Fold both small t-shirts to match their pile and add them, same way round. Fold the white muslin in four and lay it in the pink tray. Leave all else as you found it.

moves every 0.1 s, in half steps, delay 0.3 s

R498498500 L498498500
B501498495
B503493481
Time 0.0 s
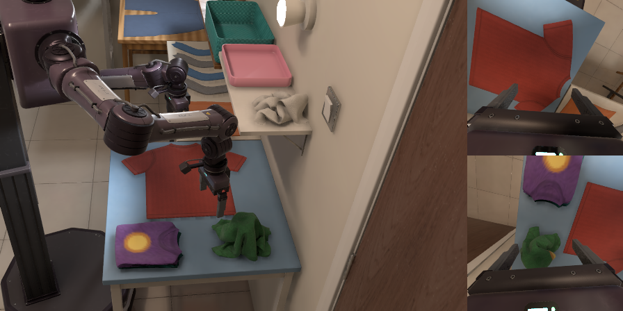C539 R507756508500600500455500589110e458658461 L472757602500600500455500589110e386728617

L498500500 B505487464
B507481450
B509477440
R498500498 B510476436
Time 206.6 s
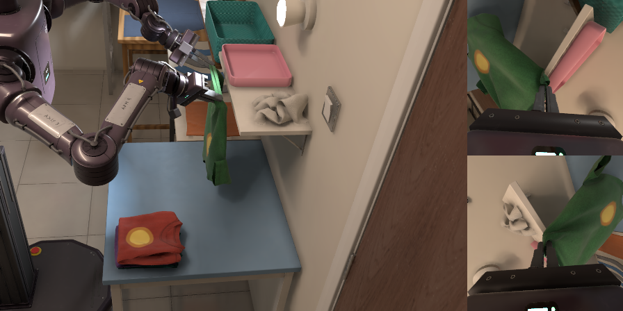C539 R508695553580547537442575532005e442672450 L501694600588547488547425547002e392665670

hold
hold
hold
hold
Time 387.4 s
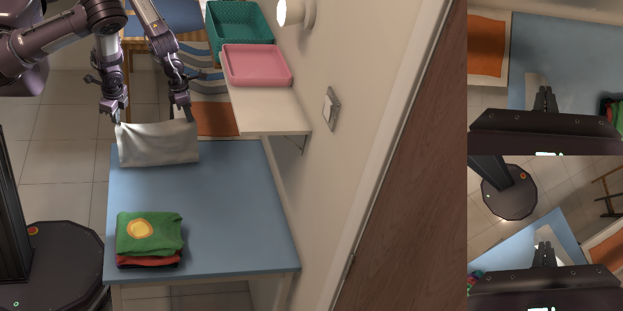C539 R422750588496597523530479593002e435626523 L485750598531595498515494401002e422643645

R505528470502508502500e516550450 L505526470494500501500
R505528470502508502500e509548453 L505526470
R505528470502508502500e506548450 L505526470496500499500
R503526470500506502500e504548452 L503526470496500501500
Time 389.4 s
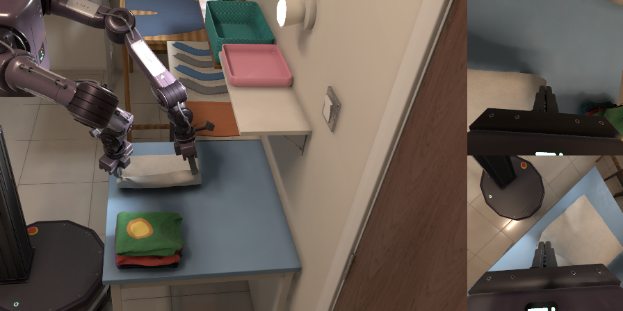C539 R429780554496597525549480585002e433660481 L493780563527595482514477404002e422678616

L496498499
hold
hold
hold
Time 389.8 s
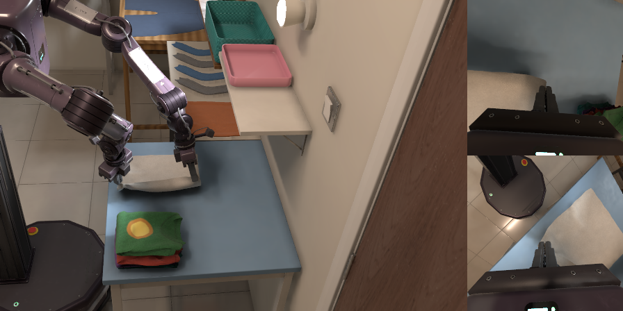C539 R430782550496597526550479584002e432662478 L493782559527594481514476404002e421680614

hold
R496500501 L495498503
R497500504 L495498505
hold
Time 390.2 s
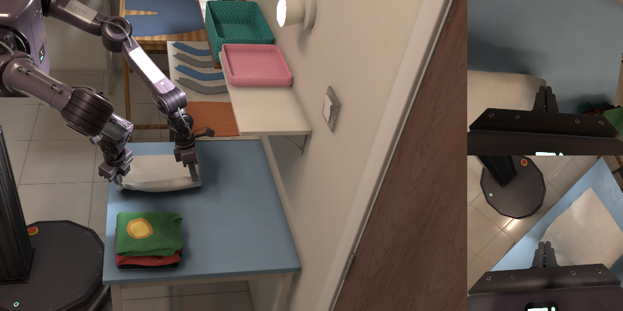C539 R430782550496597526550479584002e432662478 L493782560527594480514476404002e421680614

hold
hold
hold
hold
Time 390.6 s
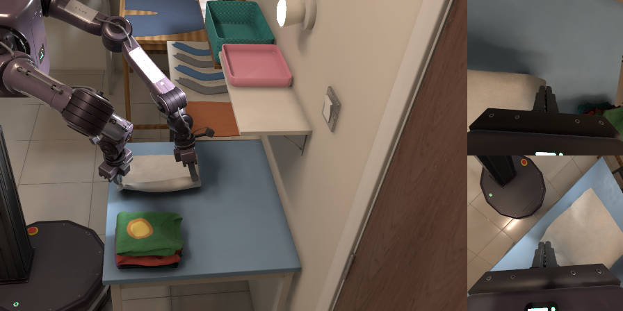C539 R430782551496597526550479584002e432662479 L493782560527594480514476404002e421680614

R497492508500498500500 L495492507
R496486514 L494484515502500500500
R495478521500496498500 L494476523506500501500
R494474527500494498500 L495474530506500501500
R493474531500494498500 L495474532506500501500
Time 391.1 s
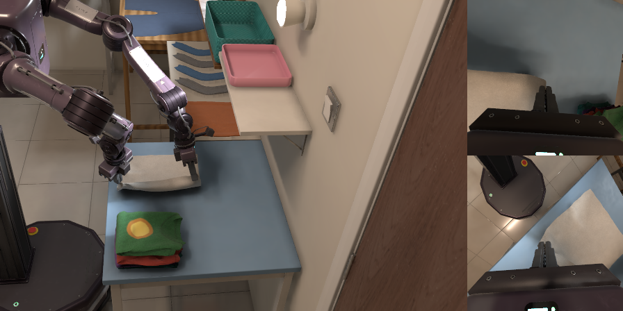C539 R429781552496597526549479585002e432662479 L493781561527594481514477404002e422679616

R493478533500494498500 L494476536506500501500
R493482533500492498500 L492480535508500501500
R492484535500492498500 L494484538508500503500
R492486539502494498500 L494486538508500503500
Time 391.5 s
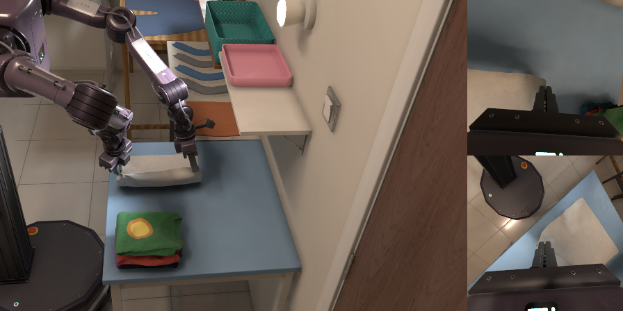C539 R428776558496596526545478587002e434660483 L492775568527595486515481403002e424673622

R494488540502494498500 L494488540508500503500
R494490540502494498500 L491490541508502503500
R491494541502494498500 L493492543508500503500
R493498541 L493496541508500503500
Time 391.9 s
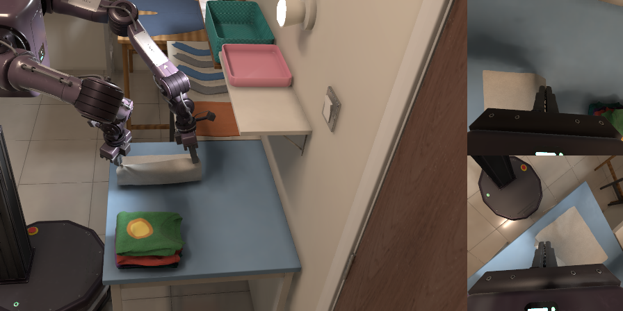C539 R427773566496596527540477589002e437659489 L491773576525597492515488402002e424670626

R494500540502496498500 L493500541508500501500
R494502540502494498500 L494504540508500501500
R494506540502494498500 L492506539510500504500
R492510539504496499500 L493508541510500504500
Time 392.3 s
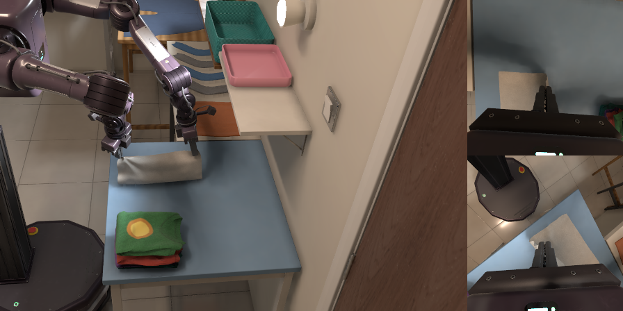C539 R426772575496596528536475590002e440661496 L491772585523597497515494401002e425668629

R494512540504496499500 L494510540510500502500
R494512538502494498500 L492512537508500501500
R494512536502494498500 L492514537508500503500
R494516536504496499500 L494516538506500503500
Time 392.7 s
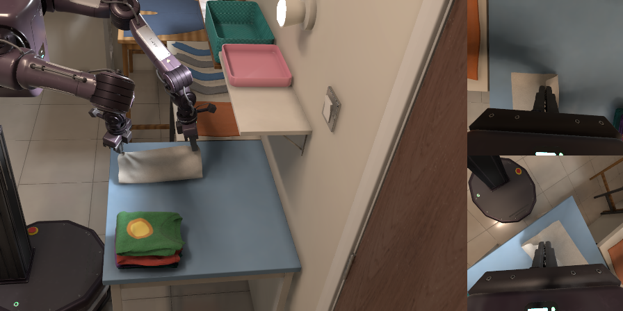C539 R425774583496595530533473591002e441664503 L490774593521598504515501401002e425668631

R493520533504496499500 L495518534506500501500
R493522531504496499500 L495522534506500501500
R493524529502496498500 L493524531504500503500
R495526530502496498500 L493524529504500503500
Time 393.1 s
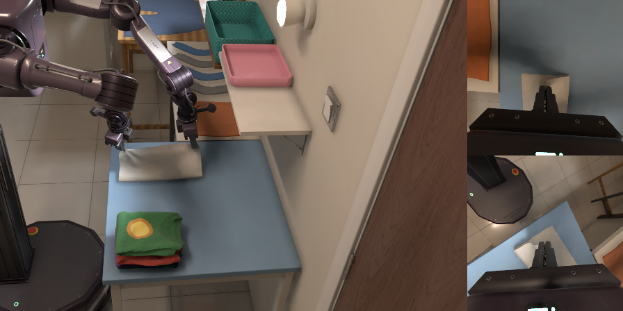C539 R424778591495595532529470591002e442668510 L489778601519598509515506401002e424670632

R495526530502496498500 L496524528
R494526525502496498500 L494526523
R495526521 L495526521
R497520518 L496520515
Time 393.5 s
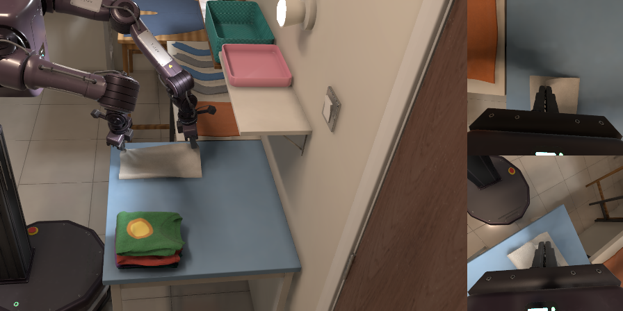C539 R424784598495594534526469591002e441673516 L488784607517598511515509401002e424674633

R496514512 L496514510
R497506506 L497506506
R498502502500498500500
hold
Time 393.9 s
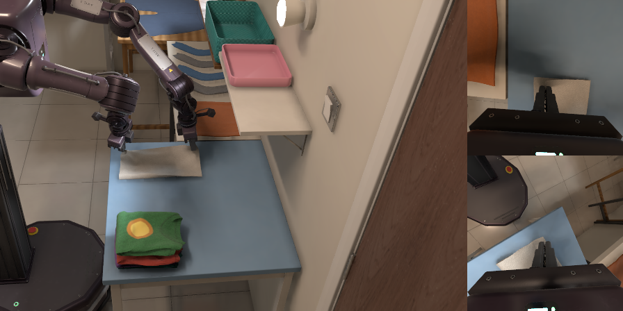C539 R423789602495594534525468591002e440677521 L488789611517598511515508401002e423677633

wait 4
L496496497
hold
R498498500 L498498500
hold
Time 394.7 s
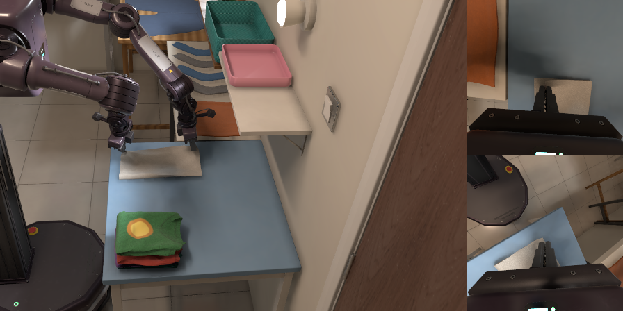C539 R423789602495594534524468592002e440677521 L488789611517598511515509401002e423677633

hold
hold
R500502500 L497500504
R500504502 L497504506
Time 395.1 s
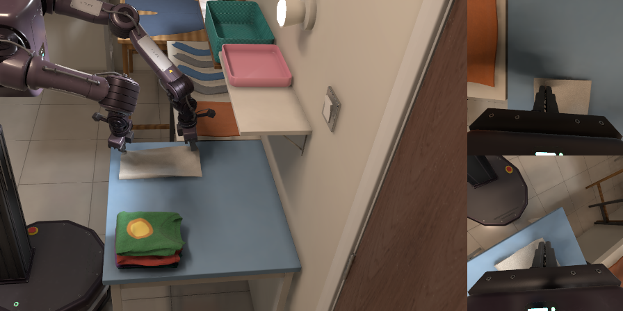C539 R423789602495594534524468592002e440677521 L488789611517598511515509401002e423677633

R499508506 L498508510498500500500
R501512506 L500510512496500499500
R501514504 L500512512496500497500
R501514504 L498512510496500497500
R500514502 L497514506
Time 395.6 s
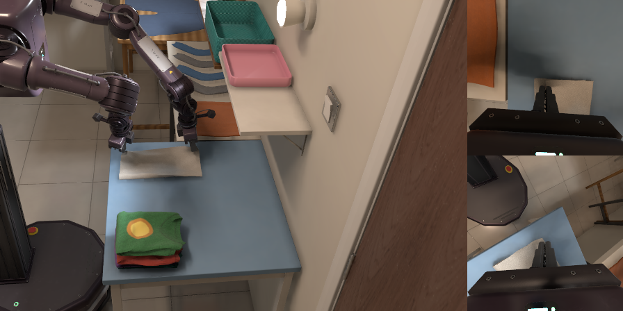C539 R423791603494594534524468592002e440678522 L489791612517598510515508401002e422679634

R498516502 L497516504498500500500
R500516500 L498516502
R500516500 L498514502498500500500
R500512500 L496512499
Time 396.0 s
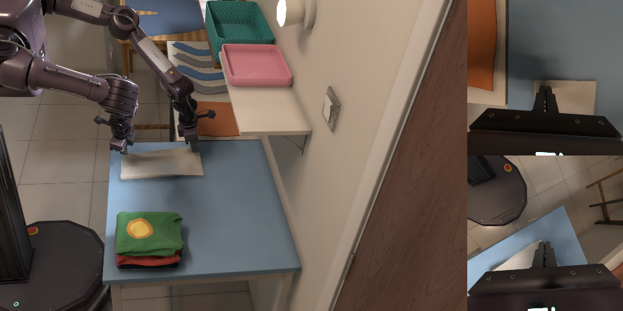C539 R424794604494594534524468592002e439681524 L489795614518598508515505401002e422681634

R498508500 L496508499
Le491518493
hold
R498500500
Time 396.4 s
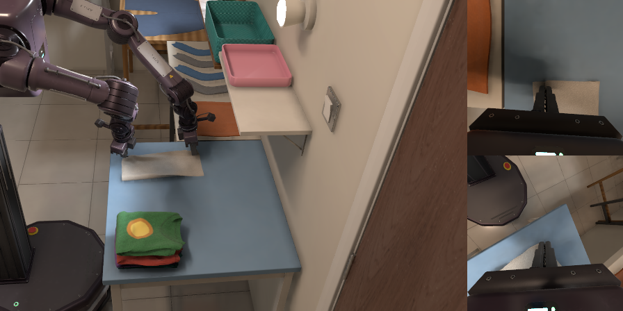C539 R424798604495594534524468592002e438682525 L489798614518598506515504401002e421684633

hold
hold
L496498501
R498498500500500498510 L496498501500500500510
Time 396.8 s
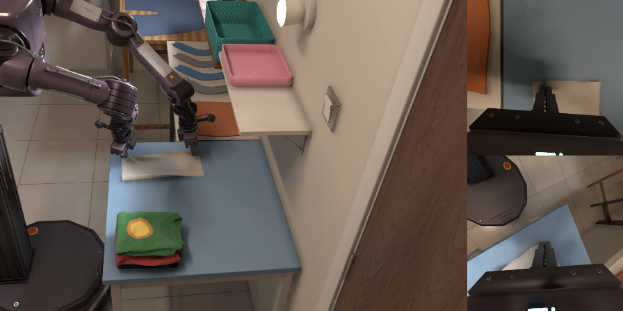C539 R424798604495594534524468592002e438683525 L489798614518598507515504401002e420685633

R498498500500500498507 L497498504500500500507
R498498500500500500513 L497496506500500500513
R498496500 L495496505
R500496500500500500507 L495496505500500500516
L495496505
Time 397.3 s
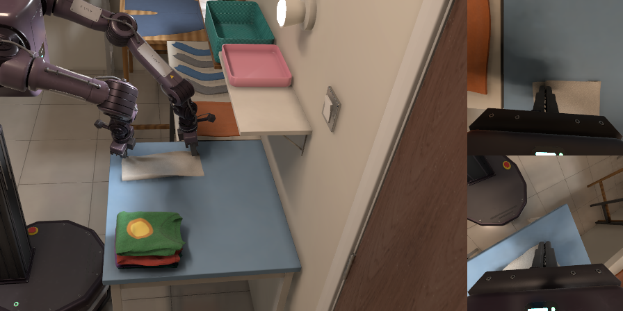C539 R424798604495594534524468592006e438683525 L489798615518598506515504401002e420685634

R498498500500500500515 L497494506500500498505
R496496501 L497494506
R494492501 L494492509498500500500
R494486501 L493490517496500499500
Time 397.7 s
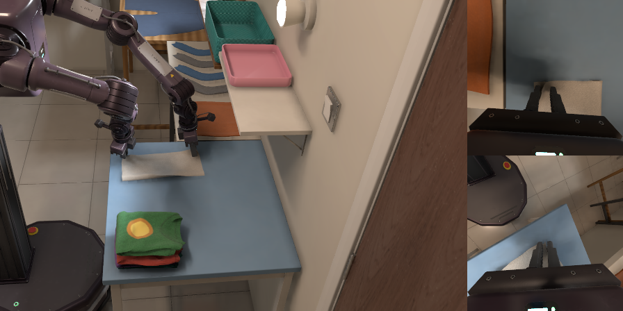C539 R424798604495594534524468592022e438682525 L489798616518598506515504401024e420684635

R494476497500506502500 L490482525492496499500
R493464491497514504500 L485468528490490500500
R493458483495520505500 L482458525488482502500
R493458479497526508500 L477458515488480502500
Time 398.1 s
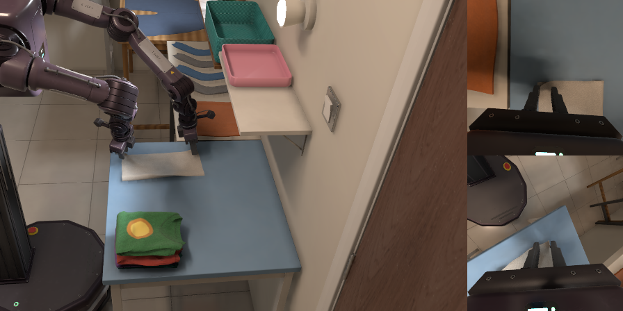C539 R423795604495594534525468592022e439681524 L488797619519598504515502401024e420682643

R496466473496528510500 L478464509488480502500
R498474473496528510500 L481472507491482503500
R498478475496530510500 L481480505493482503500
R498480477496530510500 L481482503493484503500
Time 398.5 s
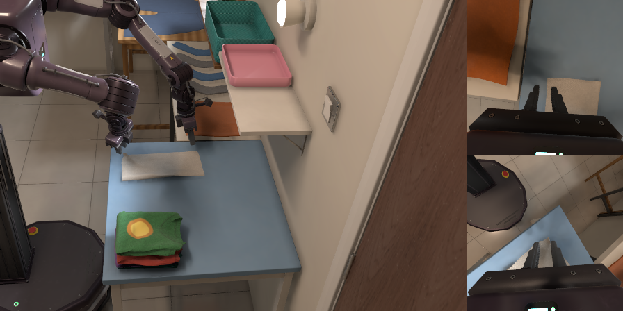C539 R422787601496594533541472587022e440677518 L485788623518598498528493404024e418676656

R498482477497528508503 L481482505493484503503
R498484475497528508500 L481484505493484503500
R500484476497528508500 L481486503493484503500e491492517
R499484478497530508500 L482486499493484503500e492492515
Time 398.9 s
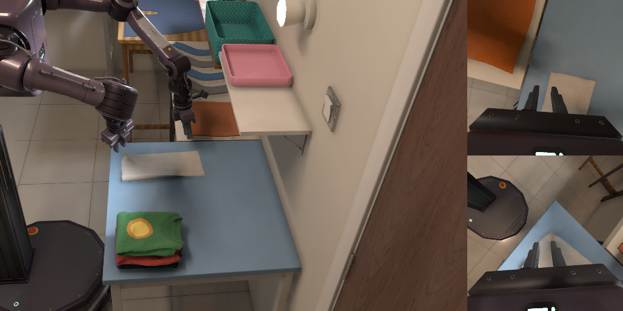C539 R422782595496595531562478576022e440676511 L481784625516598495540488409024e415674662

R500486476496530510500 L482486499493484503500
R499488478496528510500 L480488499493484503500
R501490478497528508500 L478490499493484503500
R499490478497528508500 L480490499494484501500
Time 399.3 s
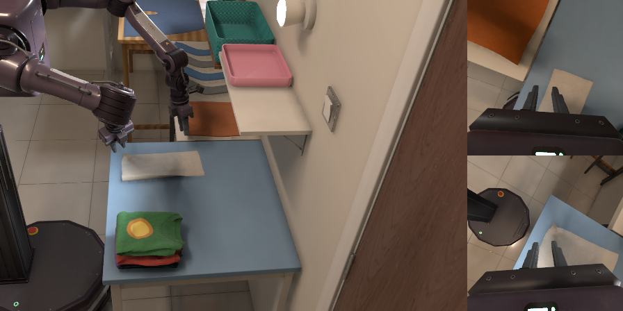C539 R422779590497596529578484560025e440676505 L477781625515598492552485416027e413673667

R502490476497530508503 L480492497494484501503
R504492476497530508500 L481492495493484503500
R503494478496528510504 L481494495493484503500
R505496479496528510500 L481496493493484503500
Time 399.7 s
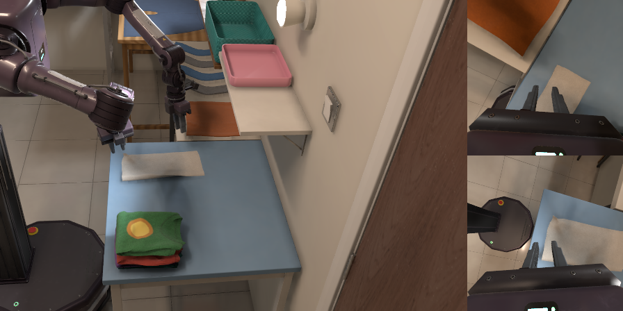C539 R423777585497596528590491542025e438676500 L473779625515598489562482424027e410673672

R505496483499524506500 L483496493496486501500
R503498484499518504500 L487498494496490501500
R500500490497510504500 L490500496498494502500
R499500496498504502500 L494498497
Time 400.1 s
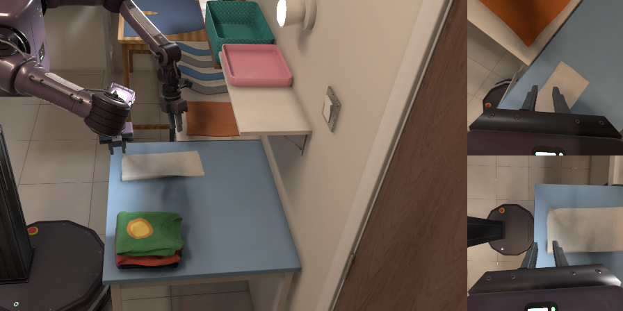C539 R424776581496596526598498521029e437676495 L470778624515598486571479433030e408674675

hold
L498498500
hold
R498498502500504500500 L498498500
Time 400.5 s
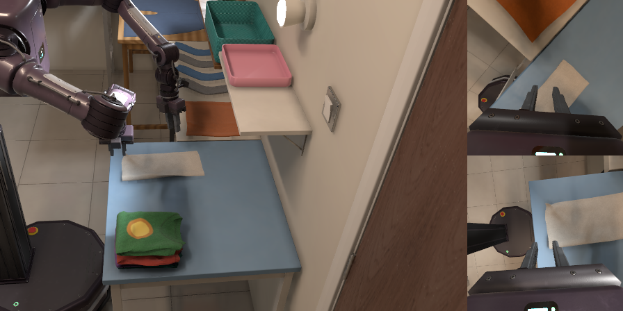C539 R425776579496597525599500515029e437676495 L468778623514598485574479436030e407674675

R499500506500510502500 L500498500498498500500
R498502510497518504500 L502496500498494502500
R497502516495524503500 L502496502498490502500
R499502518495530505500 L502494502498490502500
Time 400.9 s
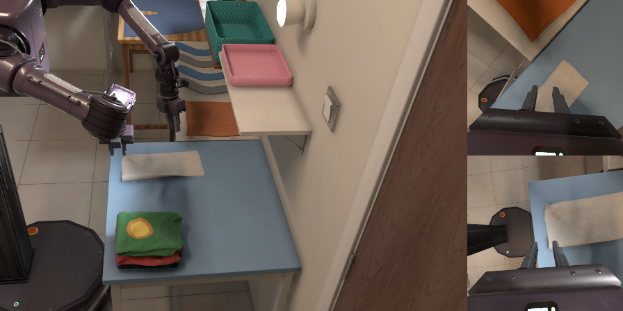C539 R425776580496597525599501511029e437677495 L468778624515598485574479437030e407674675

R499504520495532505500 L501494504498490502500
R497506520493532505500 L504494503498490502500
R497506520493532505500 L502496502497490504500
R499506520495532505497 L502496502495488503500
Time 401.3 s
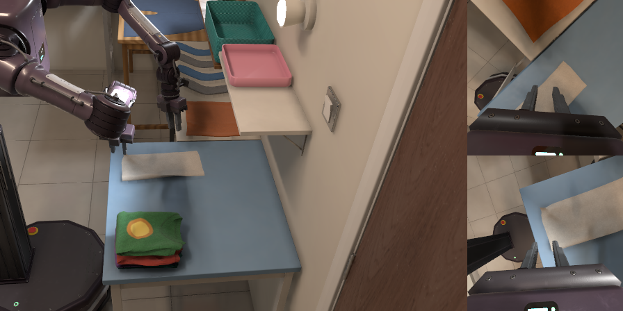C539 R425777584498597523599505490029e437680500 L469777624514598484579479443030e407674676

R497508518495532505500 L502494500496488501500
R497508518493532505500 L500494500498490502500
R499508520493532505500 L498494500498490502500
R499508518495532505500 L500494500498490502500
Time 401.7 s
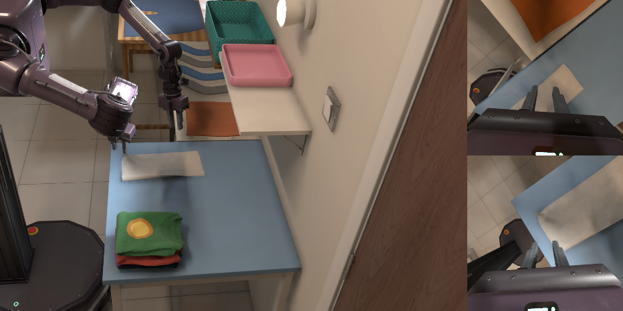C539 R425778588498598518594508466029e438684507 L470776625514597482584479451030e406675676

R499508518495534505500 L500496500497490504500
R497508520495534503500 L498496498495490503500
R499508520494532501500 L496494497498490502500
R499510522494532501500 L496492499498488502500
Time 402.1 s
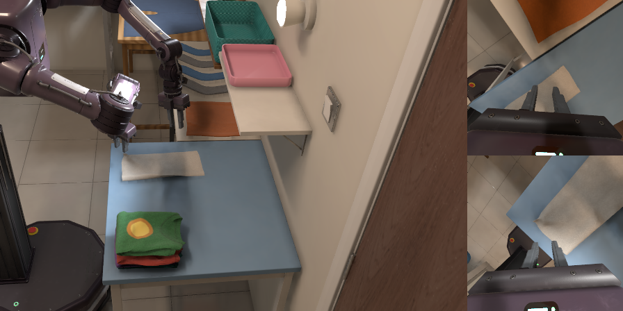C539 R425781593498599514581510443026e437688514 L471776625513597481588480458030e406675676

R496510524494532501500 L498492500497490504500
R498510524496532501500 L498494498497490504500
R499512522496532501500 L500494498498490502500
R499514522494534501500 L498494498498490502500
